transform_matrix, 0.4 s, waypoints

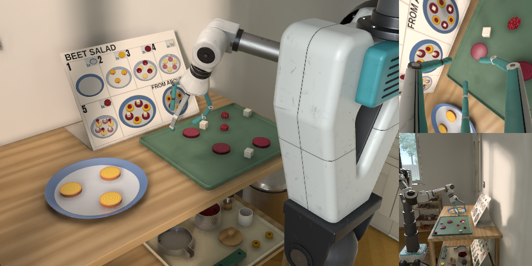R 656 -222 82, 45 -2 -89, -89 6 -45, 78, tips 0 -45 199, 40 23 199, -39 23 200. Base. Camera -251 497 686, 65 -58 -49, -65 -76 2
matrix: -0.063 -0.892 0.448 0.656 -0.998 0.059 -0.023 -0.222 -0.006 -0.449 -0.894 0.082; gripper: 0.078; thumb: 0.000 -0.045 0.199; index: 0.040 0.023 0.199; middle: -0.039 0.023 0.200
base: 0.000 0.000 0.000

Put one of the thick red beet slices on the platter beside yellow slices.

matrix: -0.111 -0.887 0.449 0.658 -0.994 0.098 -0.051 -0.273 0.001 -0.451 -0.892 0.067; gripper: 0.079; index: 0.040 0.024 0.199; middle: -0.040 0.023 0.199
